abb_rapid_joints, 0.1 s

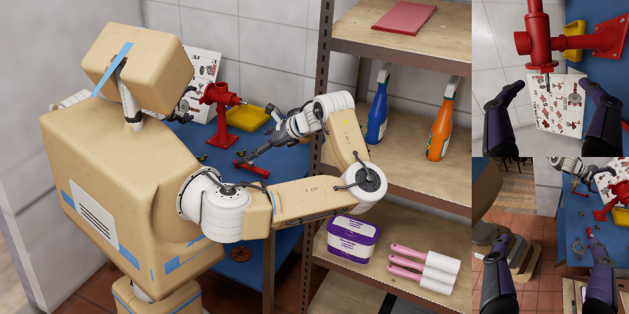R joints 84 30 -57 100 -75 25 151, 355 -29 336, -18 76 -63, 96 29 7, 126, tips 0 -74 146, 0 74 147. L joints 9 62 -34 106 22 -36 58, 538 480 202, 95 20 -24, -24 -3 -97, 91, tips 0 56 146, 0 -52 147. Torso joints 541. Base. Camera -458 -841 1104, 55 61 -57, 73 -69 -2
T_ROB_R: MoveAbsJ [83.5,29.8,-56.9,100.3,-74.9,25.3,150.7], vmax, fine, tool0;
T_ROB_R: g_MoveTo 126.1;
T_ROB_R: Set_thumb [0.0,-74.4,146.1];
T_ROB_R: Set_index [0.0,73.6,146.7];
T_ROB_L: MoveAbsJ [9.5,62.2,-33.5,106.4,21.6,-36.2,58.2], vmax, fine, tool0;
T_ROB_L: g_MoveTo 91.2;
T_ROB_L: Set_thumb [0.0,56.2,146.2];
T_ROB_L: Set_index [0.0,-51.6,147.0];
Set_torso [541.3];
Set_base [0.0,0.0,0.0];

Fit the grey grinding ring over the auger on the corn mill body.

T_ROB_R: MoveAbsJ [83.5,29.7,-56.9,100.3,-74.9,25.2,150.8], vmax, fine, tool0;
T_ROB_L: MoveAbsJ [16.1,59.1,-34.7,114.6,8.3,-52.7,63.2], vmax, fine, tool0;
T_ROB_L: g_MoveTo 75.5;
T_ROB_L: Set_thumb [0.0,49.7,146.2];
T_ROB_L: Set_index [0.0,-40.6,142.5];
